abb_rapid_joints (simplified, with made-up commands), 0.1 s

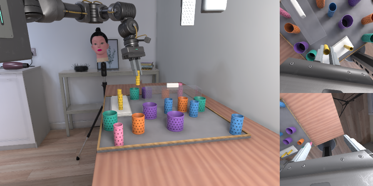R joints 125 11 -118 82 -75 37 157, 574 -136 1135, 0 0 -100, 0 -100 0, 110. L joints 103 73 -105 118 -71 0 97, 456 430 966, 21 -16 -96, -61 -79 0, 19. Torso joints 749. Camera 517 -375 1094, -6 96 -27, 100 6 -1
T_ROB_R: MoveAbsJ [124.6,10.5,-118.1,81.5,-74.8,36.6,157.5], v10, fine, tool0;
T_ROB_R: g_MoveTo 110.0;
T_ROB_L: MoveAbsJ [102.9,73.2,-105.1,117.7,-70.5,0.0,96.7], v10, fine, tool0;
T_ROB_L: g_MoveTo 18.8;
Set_torso [748.7];

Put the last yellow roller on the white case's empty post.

T_ROB_R: MoveAbsJ [124.5,10.5,-118.1,81.6,-74.7,36.4,157.5], v10, fine, tool0;
T_ROB_L: MoveAbsJ [102.7,81.7,-104.4,122.4,-72.3,-0.1,92.9], v400, fine, tool0;
T_ROB_L: g_MoveTo 15.8;
